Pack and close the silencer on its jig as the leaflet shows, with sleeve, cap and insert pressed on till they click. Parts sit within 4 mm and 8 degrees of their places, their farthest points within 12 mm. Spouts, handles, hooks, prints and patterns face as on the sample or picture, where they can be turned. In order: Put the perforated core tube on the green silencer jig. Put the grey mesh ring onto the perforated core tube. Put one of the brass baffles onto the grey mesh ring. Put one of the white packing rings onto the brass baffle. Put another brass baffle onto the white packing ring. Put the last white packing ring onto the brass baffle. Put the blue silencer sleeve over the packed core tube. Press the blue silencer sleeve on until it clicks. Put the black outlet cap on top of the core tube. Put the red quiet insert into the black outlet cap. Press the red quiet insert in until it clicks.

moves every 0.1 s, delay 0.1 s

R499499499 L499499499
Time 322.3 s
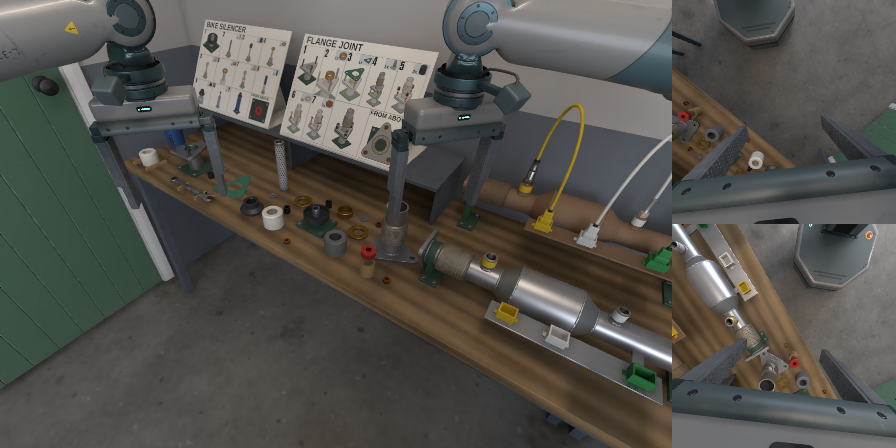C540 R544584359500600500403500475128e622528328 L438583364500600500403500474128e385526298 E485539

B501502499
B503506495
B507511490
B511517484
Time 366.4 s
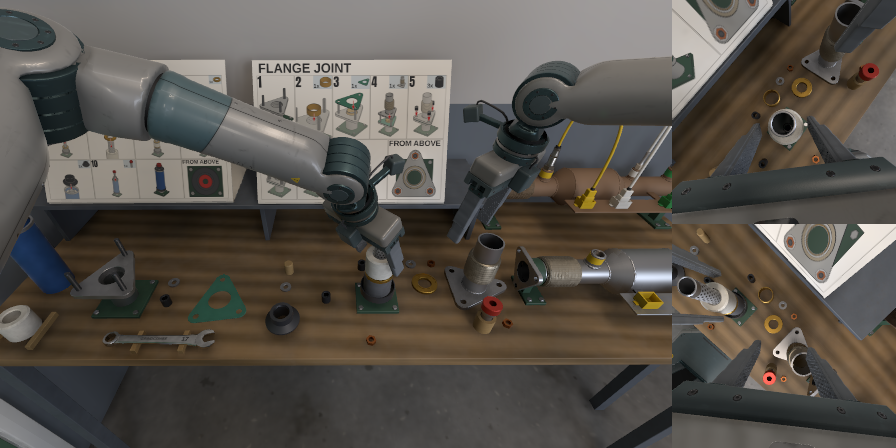C541 R566607369491599513581500559080e634522302 L524620362529591529571500430080e427526332 E500540

R468552506494491495500e461521539 L445487489500495500500e454487484
R478561504494491494500e464527536 L441488488500494500500e448488481
R487564501495491494500 L437487487500493500500e444490477
R493563499496492495500e480544525 L434488486499492500500e442493474
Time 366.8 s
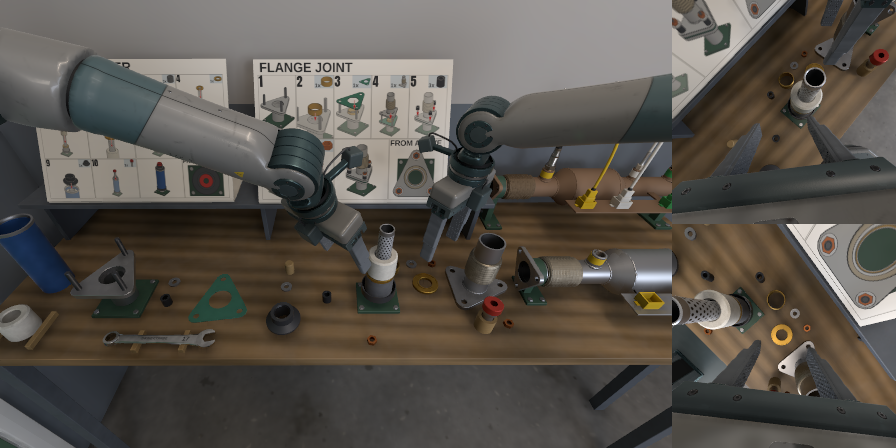C541 R556624371496600504574500567080e622527314 L506615359527591531575500434080e413521327 E500540

R497553498497493496500e488543518 L432488486499491500500e441495470
R499540499498496498500e492535512 L431488486499491501500e441497467
R499523499499497499500 L431489487500491501500e443499463
L431490487500491501500e444501460
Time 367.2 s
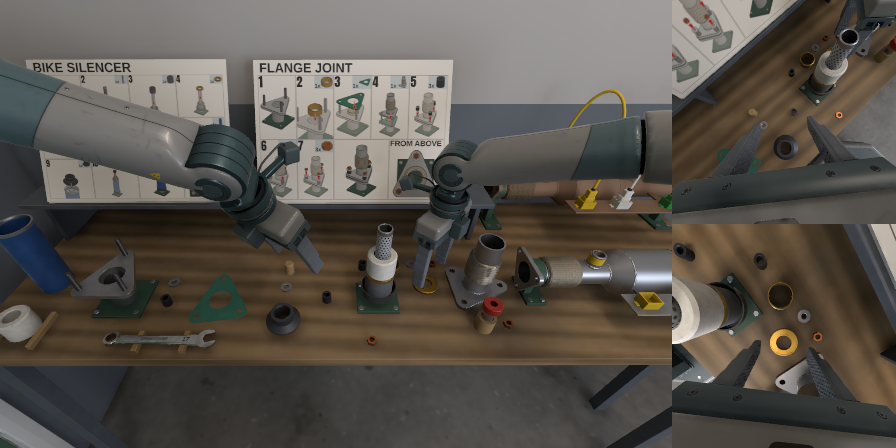C541 R555642371500600500569500572080e616541322 L481611354524591534582500443080e387519313 E500540

L431490487500490500500e445502456
L431491487500490501500
L431491487499489501500
L431493488499489501500
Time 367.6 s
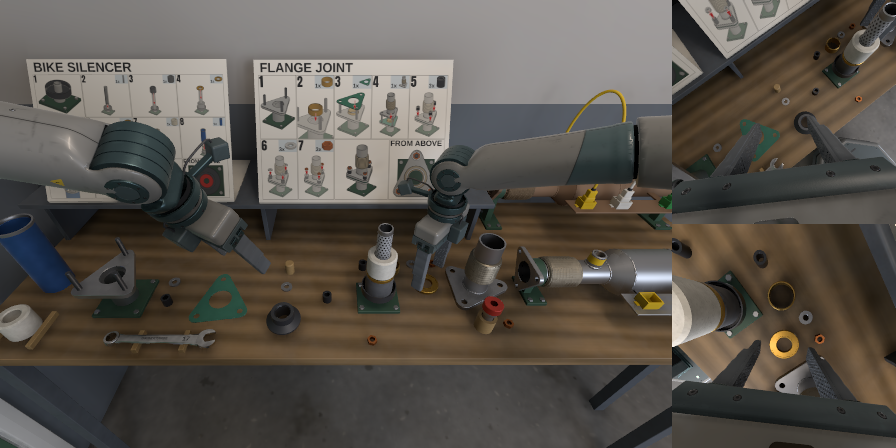C541 R555643371500600500569500573080e616542322 L460608351520591536588500452080e373519302 E500540

L431493488499489500500
L431494489500489500500
L431495489500489501500
L431496489500489501500
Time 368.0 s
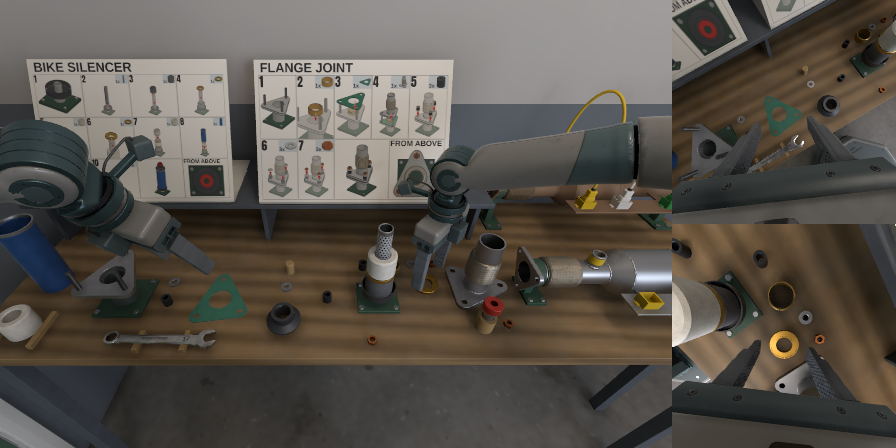C541 R555643371500600500569500573080e617542322 L437606348516591538593499463080e355526283 E500540

L431497489500489501500
L430498490500489501500
L430500490500489501500
L430502491500490501500
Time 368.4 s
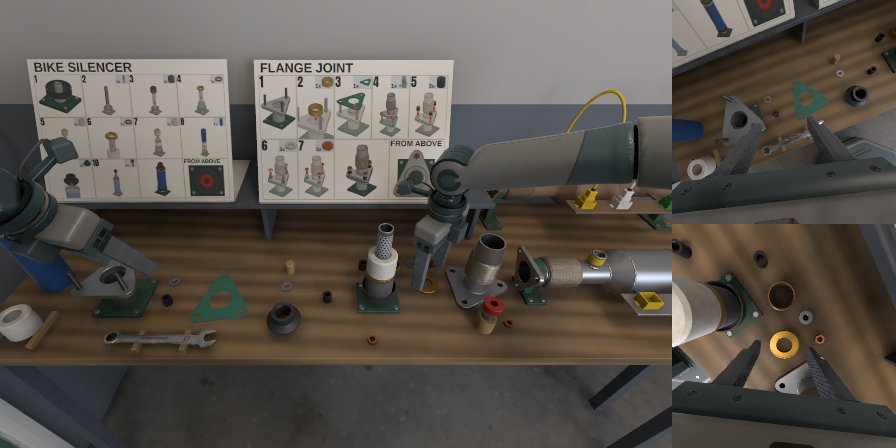C541 R555643371500600500569500573080e617542322 L413606345511591540597499475080e343538264 E500540

L431504492500490501500
L431506493500490501500
L432508494500490501500
L432511494500490501500
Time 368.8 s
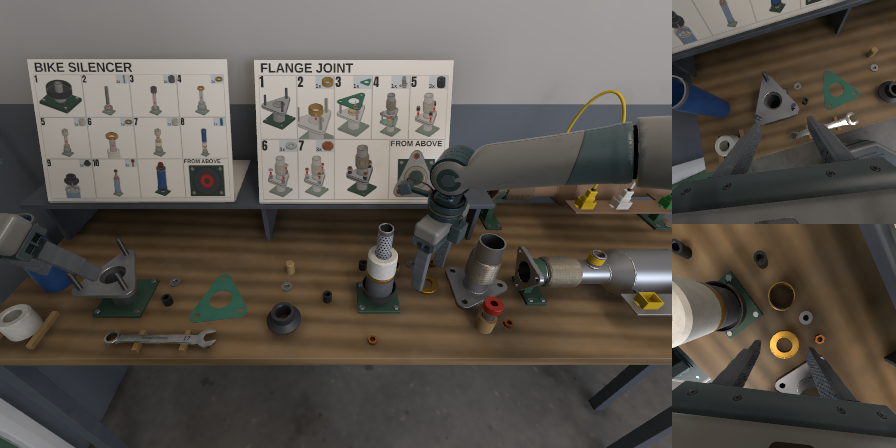C541 R555643371500600500569500573080e617542322 L387608342506591541599499488080e337553243 E500540

L432515495500490501500
L434520497500491501500
L437526500500491500500
L441532503500492500500
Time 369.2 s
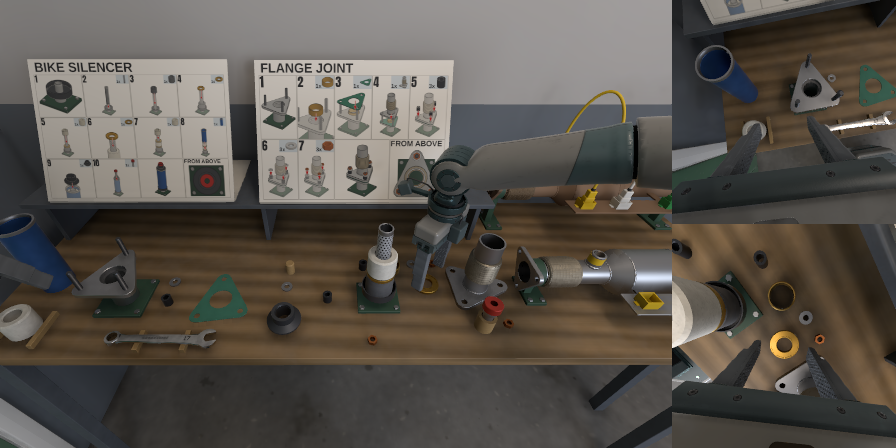C541 R555643371500600500569500573080e617542323 L367613341502591541600499497080e337559235 E500540

L448539506500492501500
L457544508500493501500
L472541508500495501500
L485533507501496501500
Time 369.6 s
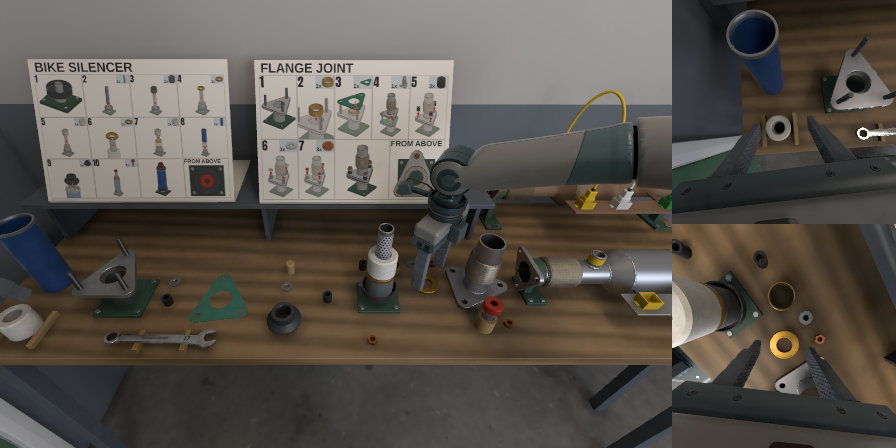C541 R555643371500600500569500573080e617542322 L348629344498592540600499507080e337561233 E500540

L495520505
hold
hold
L501499499
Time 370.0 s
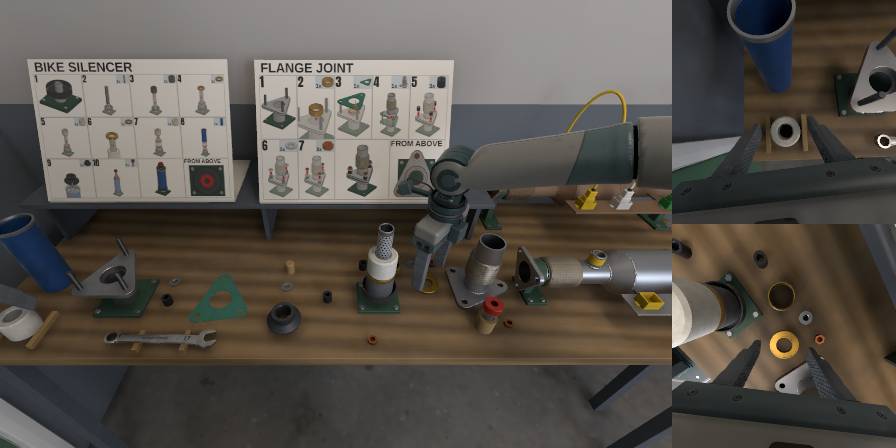C541 R555643371500600500569500573080e617542322 L347634345497591541600500509080e337561234 E500540

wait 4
R502499500 L503497499
hold
hold
hold
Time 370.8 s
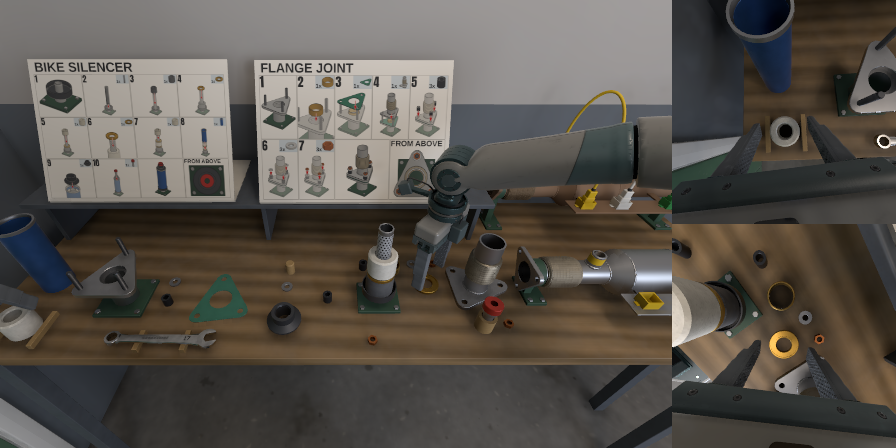C541 R556643372500600500569500573080e617542322 L347634345497591541600500509080e337561234 E500540

R501500499
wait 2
R501509499
R500517498
R500521498
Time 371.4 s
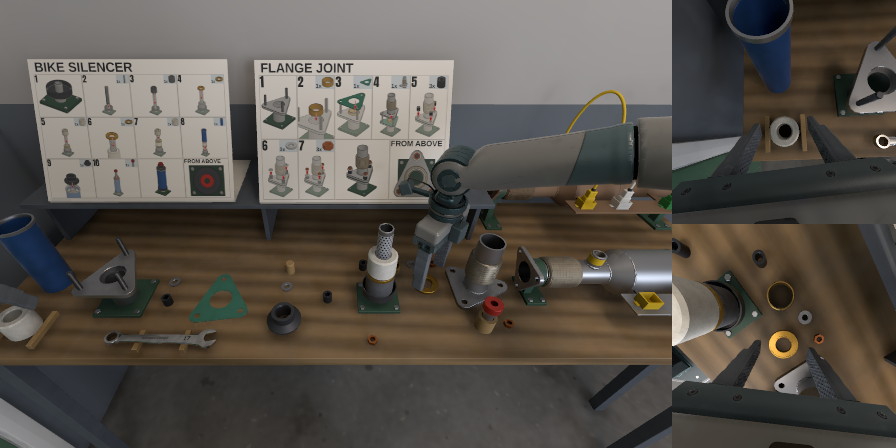C541 R556643372500600500569500573080e617542322 L347634345497591541600500509080e337561234 E500540

R500518499
R500510499
hold
R501501499
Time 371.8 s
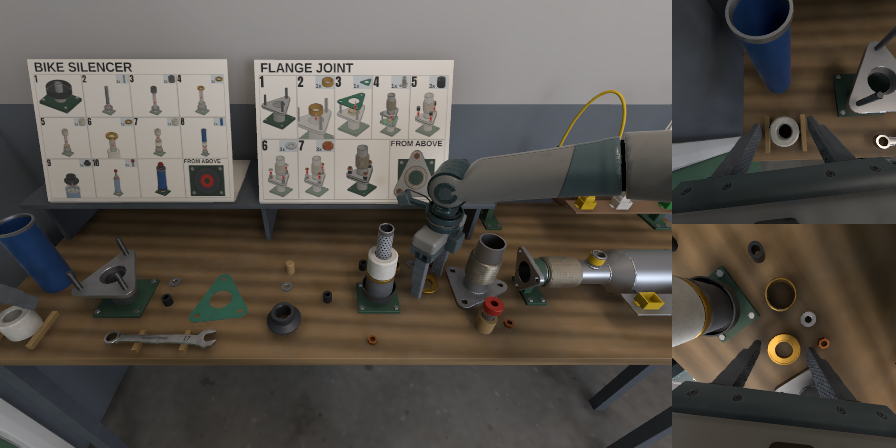C541 R555650371500600500569500573080e616546323 L347634345497591541600500509080e337561234 E500540

R501500499500500500460
R501500499500501500460
R501499499500501500460
R501499499500500500490
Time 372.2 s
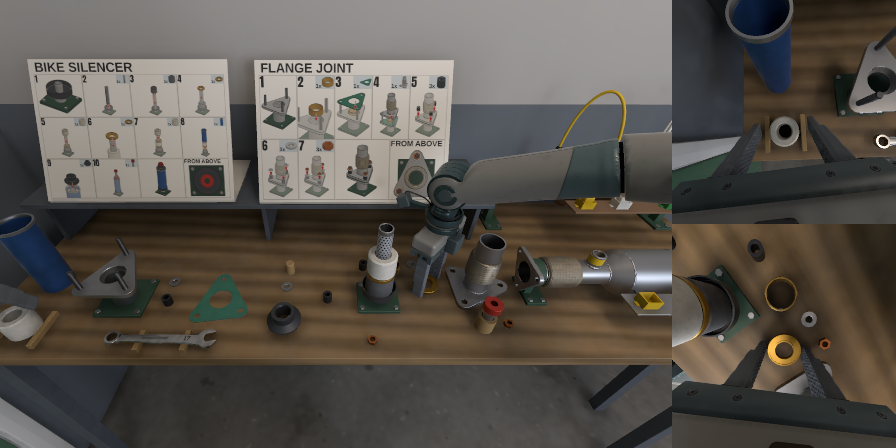C541 R556650371500600500569500573056e616547323 L347634345497591541600500509080e337561234 E500540

R501499499500500500490
R501499500500500500490
hold
hold
R500499499
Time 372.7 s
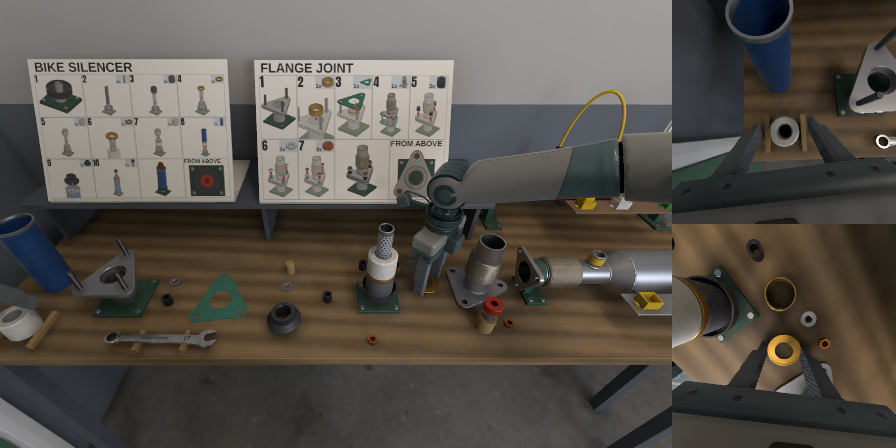C541 R556650371501600500569500572055e616547324 L347634345497591541600500509080e337561234 E500540

hold
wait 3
R501486499
R501471499e501482497
R500454499
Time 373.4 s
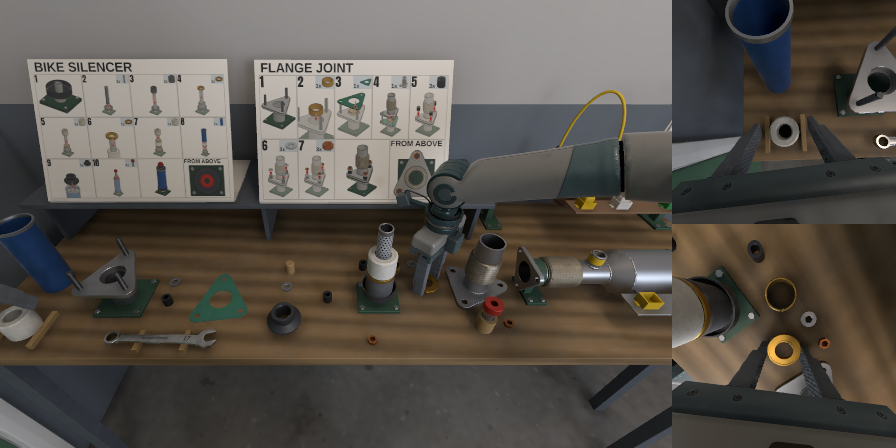C541 R555648371501600500569500572055e616547323 L347634345497591541600500509080e337561234 E500540

R499444498
R497438497500501500500e502468492
R495435497e499466492
R492433496e496465493
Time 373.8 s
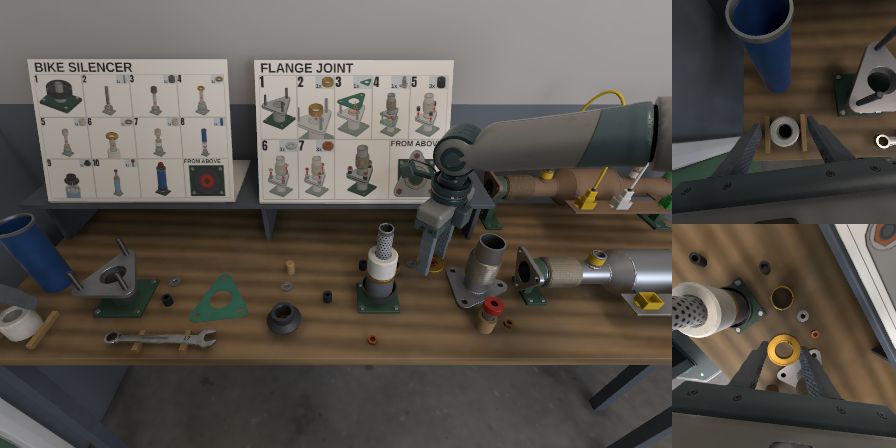C541 R555630371500600500569499572055e618537321 L347634345497591541600500509080e337561234 E500540

R488434495500501500500e493467494
R484435493e489467495
R479438492e485468496
R472442489499501500500e480470499
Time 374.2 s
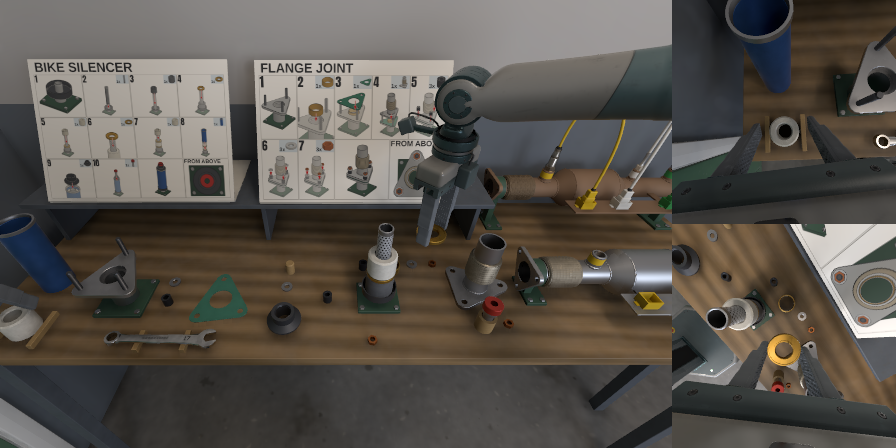C541 R549605369500600501570499571055e615522318 L347634345497591541600500509080e337561234 E500540

R464449487e474472502
R455464484500501500500e468477506
R451479482e466483509
R458495484500501500500e470492510
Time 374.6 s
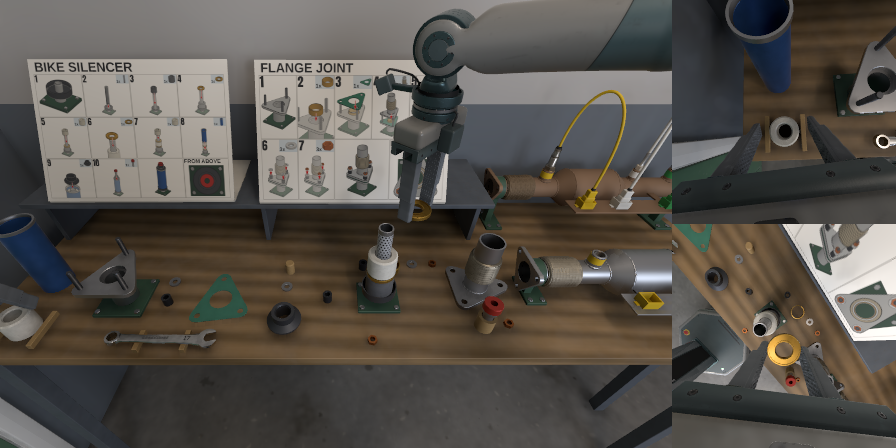C541 R535592365501600500571499571055e606513319 L347634345497591541600500509080e337561234 E500540

R469504488e478499509
R484507493e487503507
R493504496
hold
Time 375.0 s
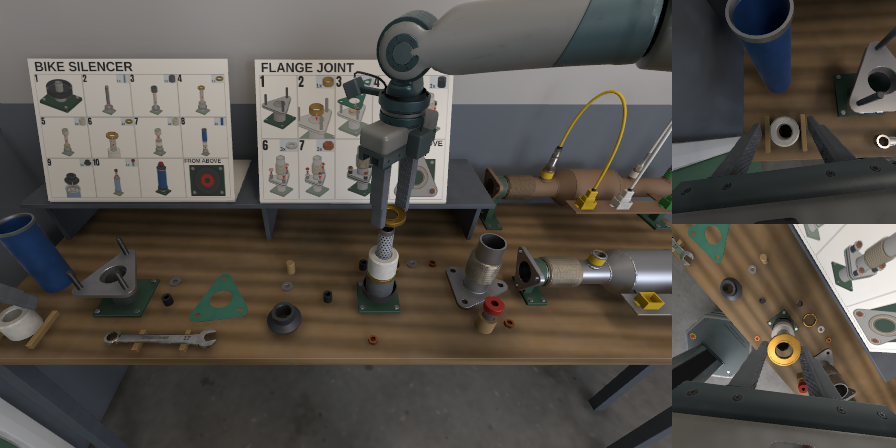C541 R527593362501600500571499570055e601513321 L347634345497591541600500509080e337561234 E500540

hold
hold
hold
R501507499 L500503499
R501514498 L500508499
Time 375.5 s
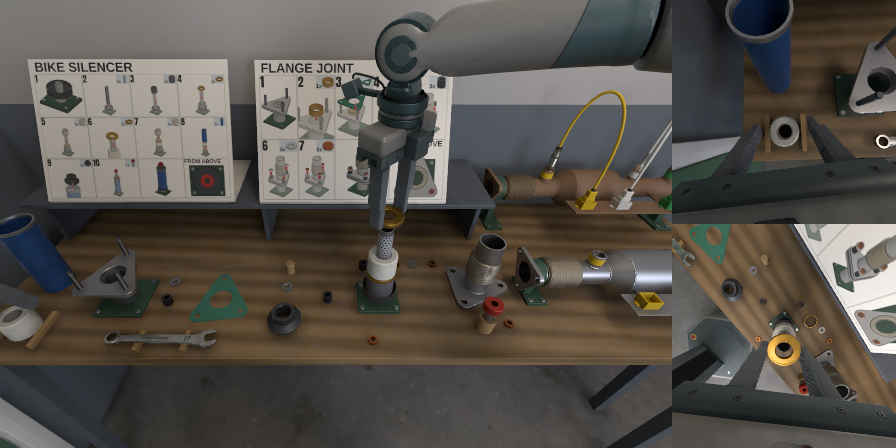C541 R527594362501600500571500570055e600513321 L347634345497591541600500509080e337561234 E500540

R501519498 L500514499
R501518499 L500517499
R501519499e498510505 L500518499
R501524499e498511505 L500517498
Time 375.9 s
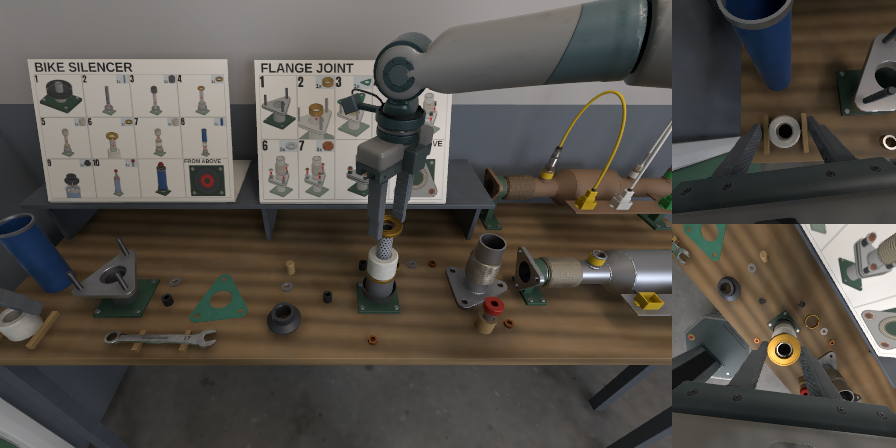C541 R527599362501600500571500570055e601516322 L347639345497591541600500509080e337560235 E500540

R501532498e498515507 L501514498
R501537499e497519509 L501510499
R501533499e498518508 L501507500
R501525499e499515506 L501505500
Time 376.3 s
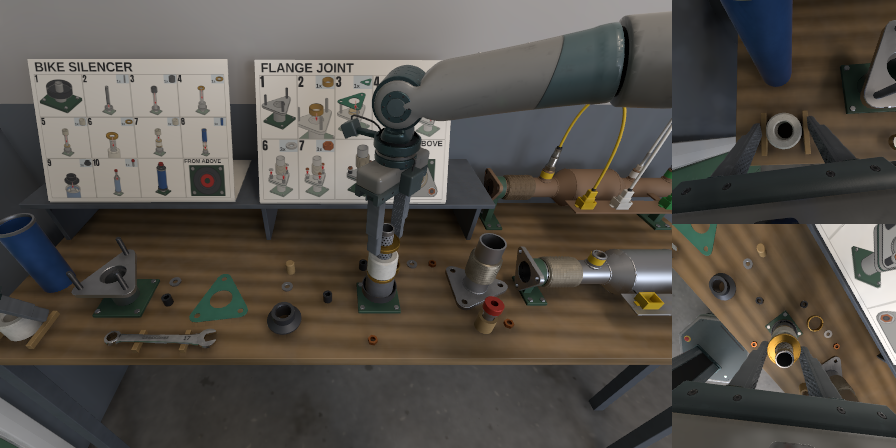C541 R527610362501600500571500570055e600520324 L347644345497591541600500509080e337560236 E500540

R501513499e498509504
R501505499e499504502
hold
R501500499500500500525 L501499498500500500460
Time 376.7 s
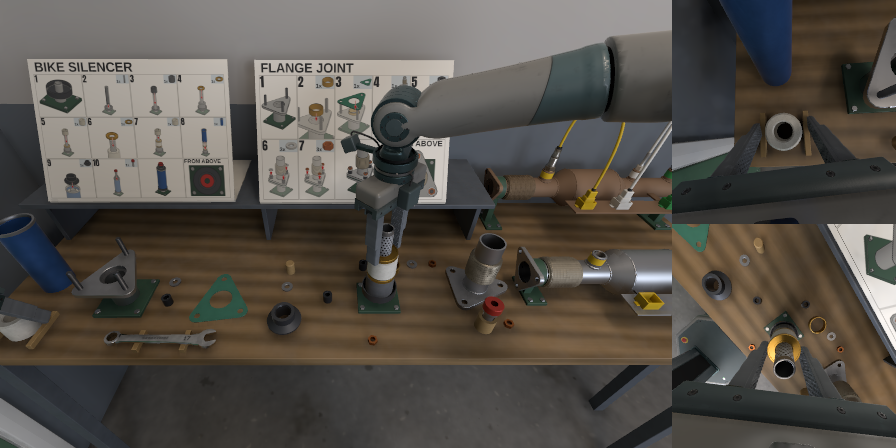C541 R527615362501600500571500570055e600523326 L347645345497591541600500509080e337560237 E500540

L501499499500500500460
L501499499500500500460
L500498499500500500490
L500498499500500500490
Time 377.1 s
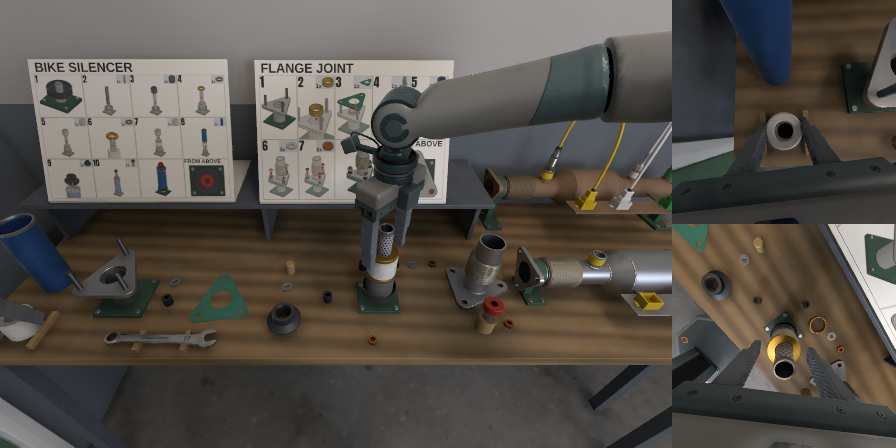C541 R527616362501600500571500570080e600524326 L347645345497591541600500509056e337560236 E500540

L500498499500500500490
hold
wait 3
R505490498501500501500 L502484499500501500500
R512483495502501502500 L504468499500502500500
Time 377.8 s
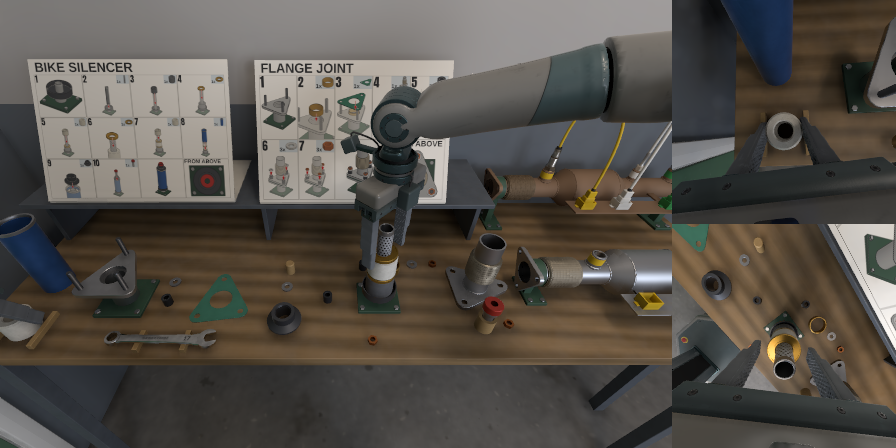C541 R527616362501600500571500570080e600524326 L347645345497591541600500509056e337560236 E500540

R528483490504502504500 L510450500500503500500
R544492485506503506500e554497472 L516439501500505500500
R554501482508505508500e567504464 L527436502500506501500
R558508482509505509478e571511458 L535437503500507501500
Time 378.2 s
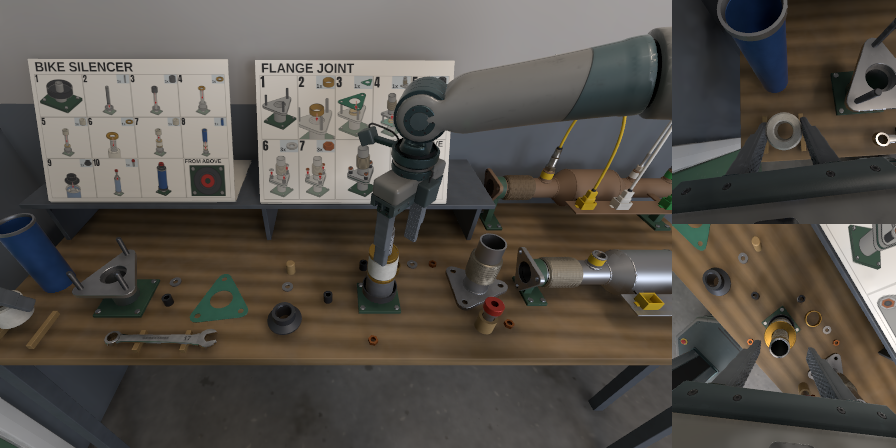C541 R534611359497600504573499569080e611522320 L349632345498591541600499505056e337560234 E500540

R557512482510506509500e572518453 L545443504500508500500
R557514482511506509500e570524448 L551449505500508500500
R556516482511506509500e567529444 L557455506500508499500
R556518482511506509500e564534439 L561459506500509500500
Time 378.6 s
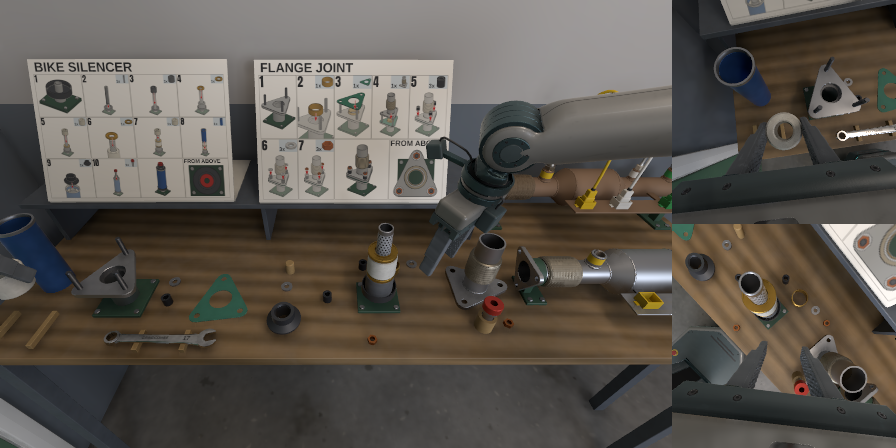C541 R555615353486597518578499563058e640528300 L364610347502591541600500496056e337556240 E500540

R554521482510505508500e555535439 L565464506499509500500
R550523483509505507500e546534441 L568468506500510500500
R538522487507503505500e533528453 L569473506500510500500
R526519491505503503500e520522469 L570475506500510499500
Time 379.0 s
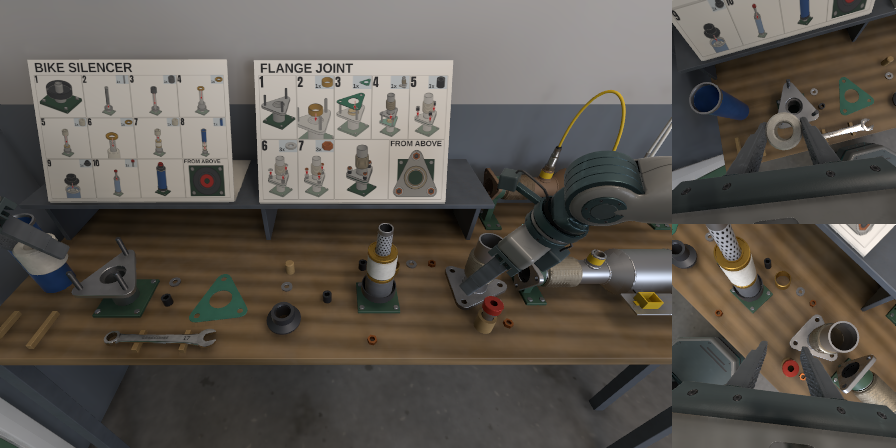C540 R571621348479593529581500559058e654538284 L383600349505591540599501487056e338550249 E500540

R513513495 L570478507500510499500
L570480507500511499500
R502501499500500500500 L571483507500511500500
L572484506500511500500e525470549
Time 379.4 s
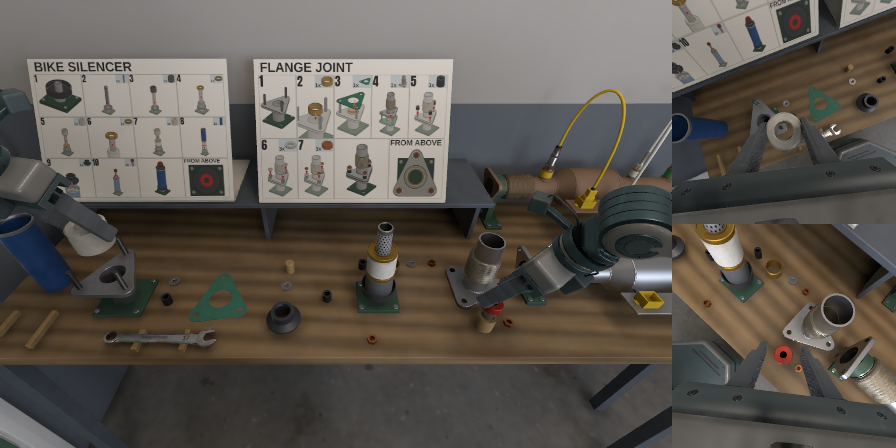C540 R578626346477591534582499557058e660543275 L407592352510591539597500475056e342540263 E500540

L573486506500511499500e529470550
L573488506500511499500e532471549
L573489506500511499500e535474549
L572491506500511499500e539477549
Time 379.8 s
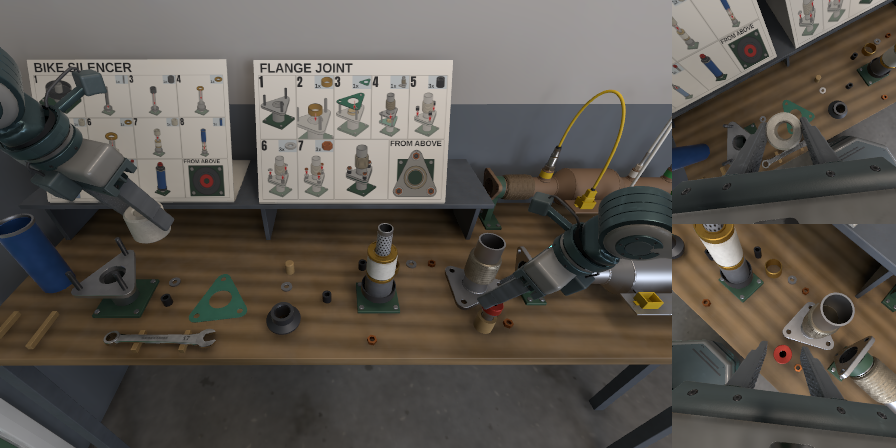C541 R578627346477591533582500557058e660543275 L431588354515591538593500463056e352530280 E500540

L572491506500510499500e543478548
L573493506500510499500e546479547
L573494506501510500500
L573495506501510500500
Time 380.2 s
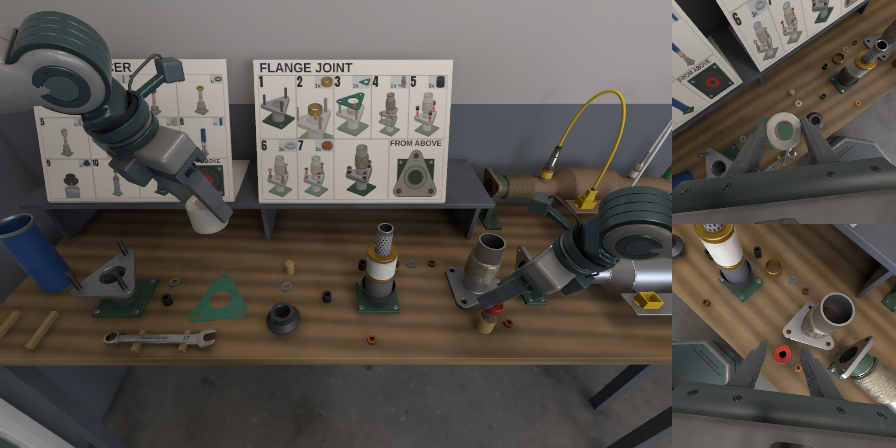C541 R578627346477591533582500557058e660543275 L456585356519592535588500452056e366522296 E500540

L573496506501510500500
L573496506500510499500e556489539
L572497506500509499500e558490536
R499499499 L572498506501509499500e559492533
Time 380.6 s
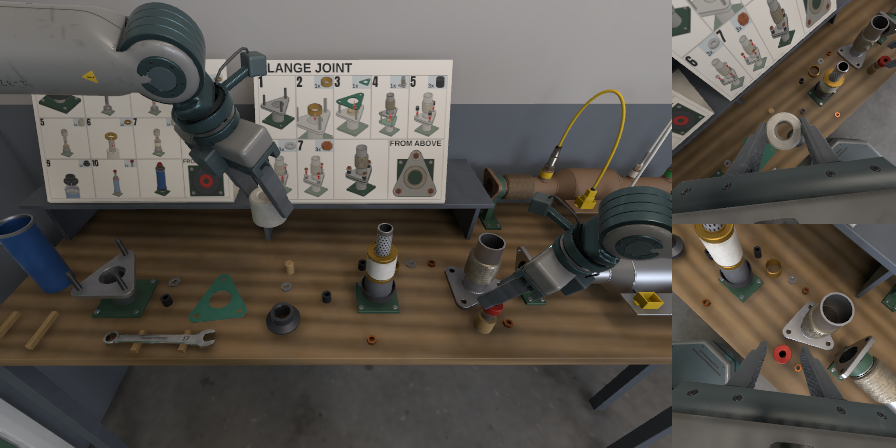C541 R578627346477591533582500557058e660543275 L480584359523592533582500442056e384517311 E500540

L572500506501508499500e561496531
L571501506501508499500e561499528
L570502506500507499500
L567503505500506499500
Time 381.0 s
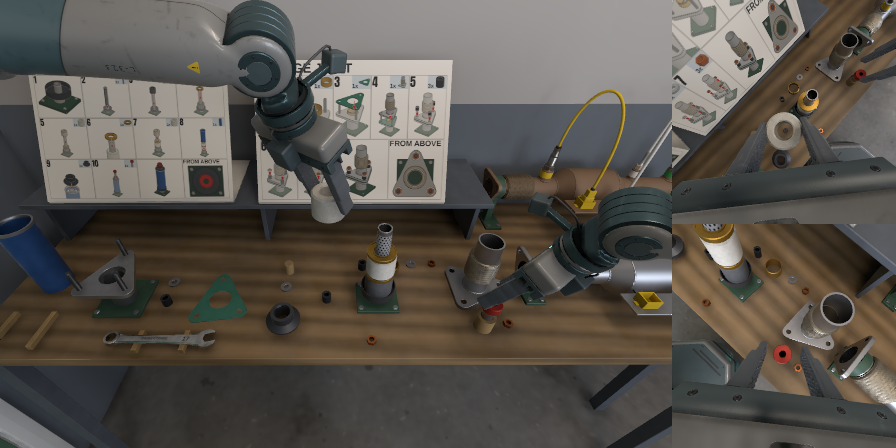C541 R578627346477591533582500557058e659543275 L508584362527592530575500434056e410514323 E500540

L556504504501505499500
L542504503501504499500
L523503501
L509501500
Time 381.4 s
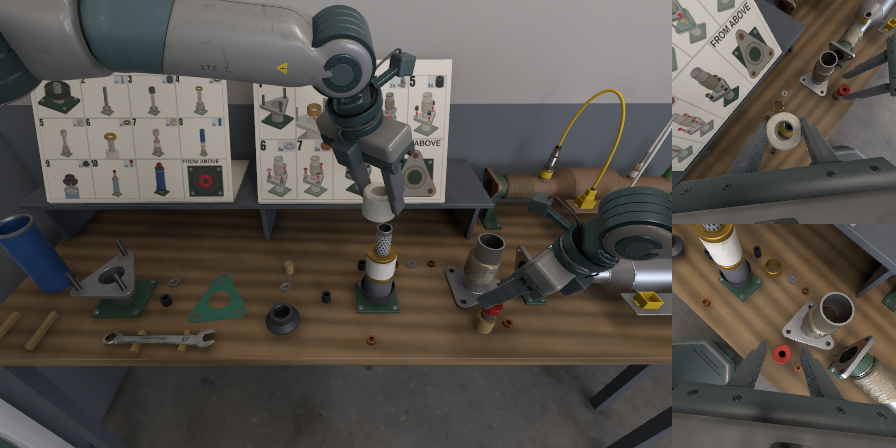C541 R577627346477591533582500557058e659543275 L526586363529591529571500429056e424516328 E500540

hold
hold
L499499499
hold
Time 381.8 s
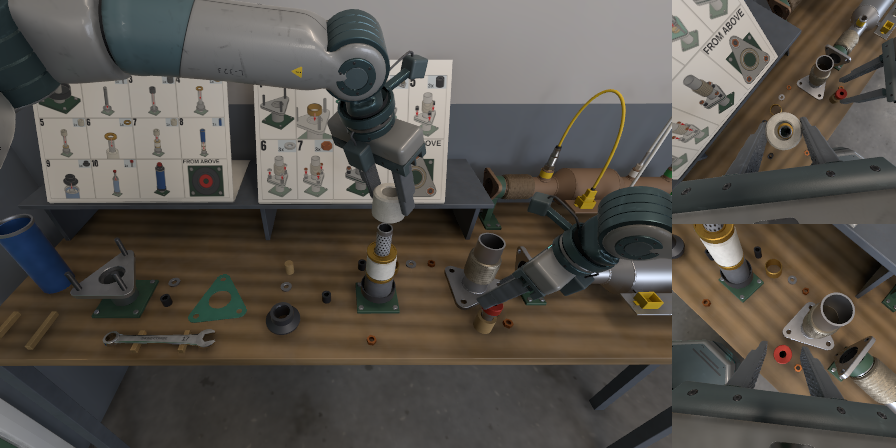C541 R577627346477591533582500557058e659543275 L528586363529591529570500429056e425516328 E500540

hold
hold
R498499499 L497499499
hold
hold
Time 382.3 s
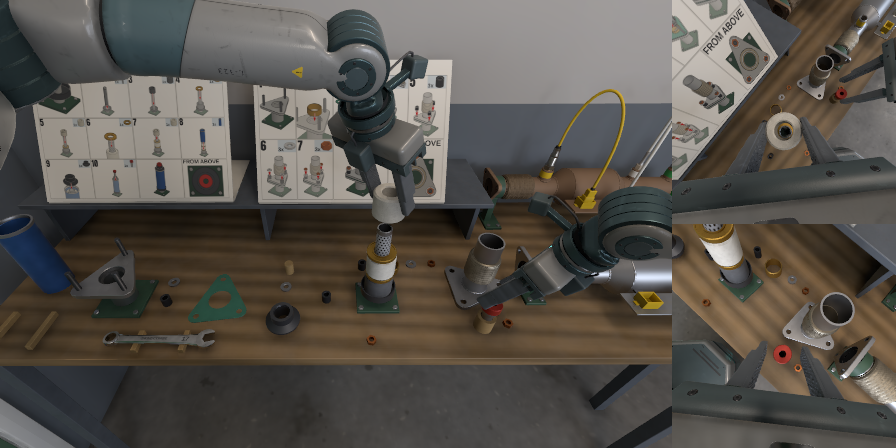C541 R577627346477591533582500557058e659543275 L528586363529591529570500429056e424516328 E500540

hold
hold
L499508498
L498517498
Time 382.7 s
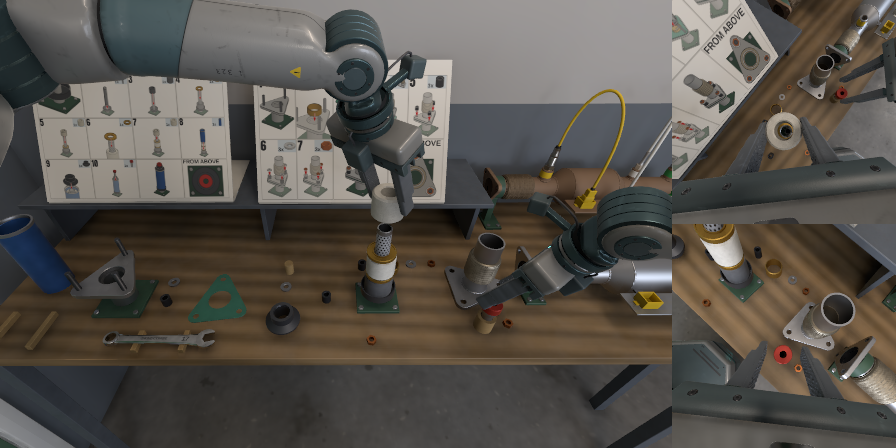C541 R577627346477591533582500557058e659543275 L527586363529591529570500429056e424516328 E500540

L498522498
L498521498
L499519498e503509504
L499521498
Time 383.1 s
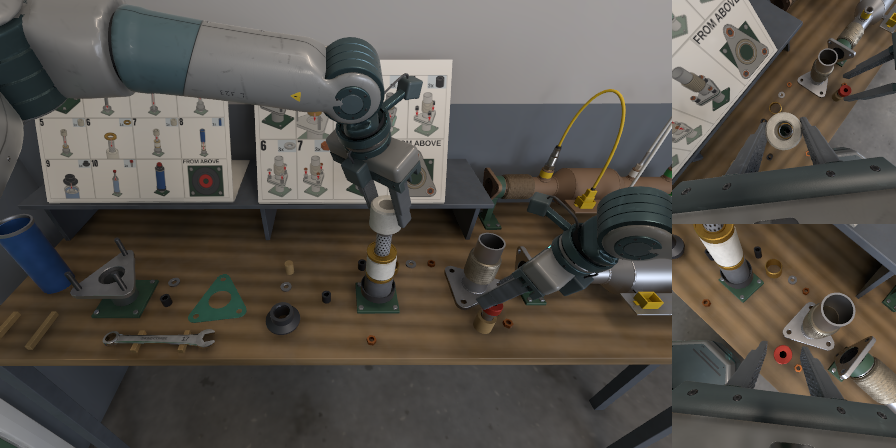C541 R577627346477591533582500557058e659543275 L527594363529591529571500429056e424520330 E500540

L499527499
L499534499
L499533499
L499526499500500500524
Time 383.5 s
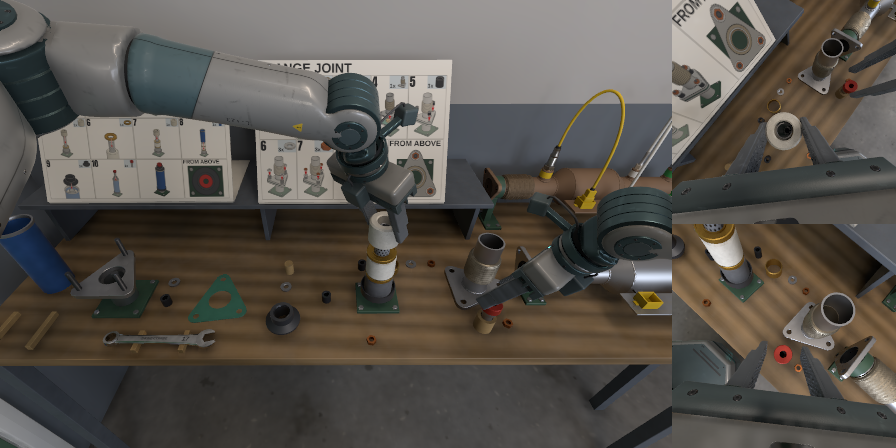C541 R577627346477591533582500557058e659543275 L527603363529591529571500429056e425524331 E500540

L499514499
hold
hold
hold
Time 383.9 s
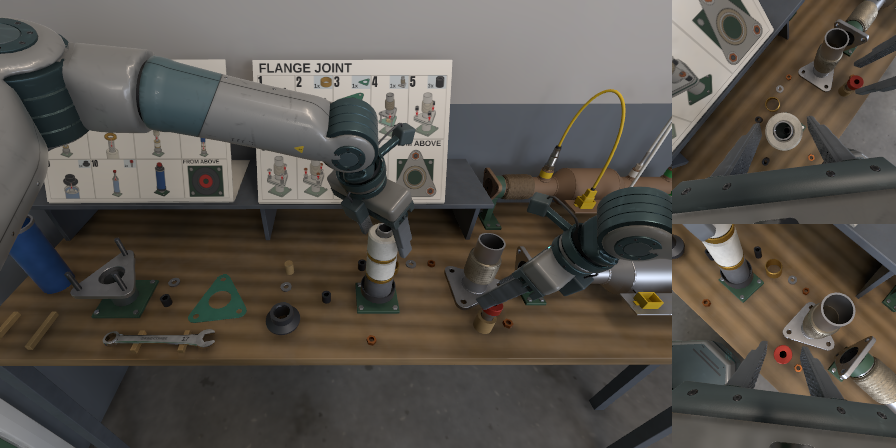C541 R577627346477591533582500557058e659543275 L527609363529591529570500429080e425528332 E500540

L499499499
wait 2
L498485499500499500512
L494470499500498500500e497483494
L480456500500497500500e484474488
L465452501500495500500
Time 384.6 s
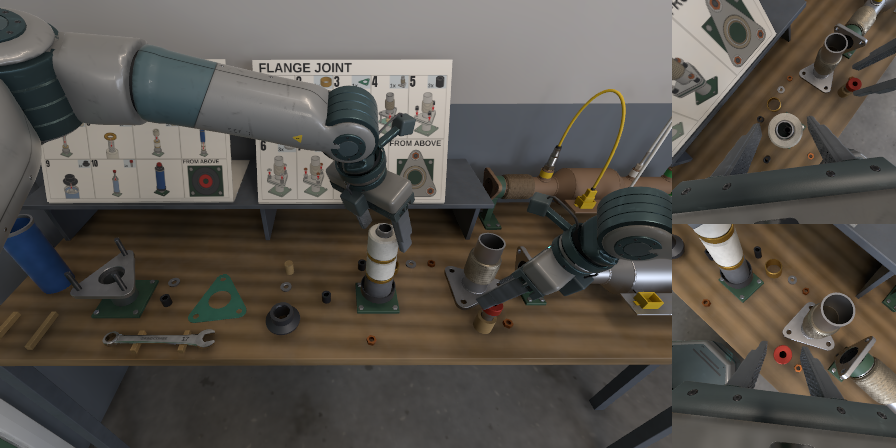C541 R577627346477591533582500557058e659543275 L526603363528591529571500430080e425526331 E500540

L449458502500494500500
L438468504500492500500
L431479504500492500500
R499499500 L428486504500491500500e443498475
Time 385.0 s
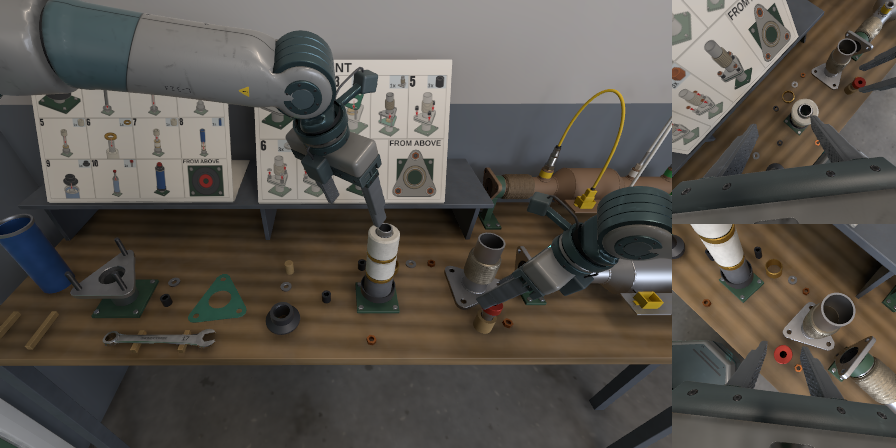C541 R577627346477591533582500557058e659543275 L510590365526591531576500436092e412518325 E500540

L427492504500491500500e444501473
L426495504500490501500e446503472
L426499504500490501500e448508471
L426501504500490501500e449511470
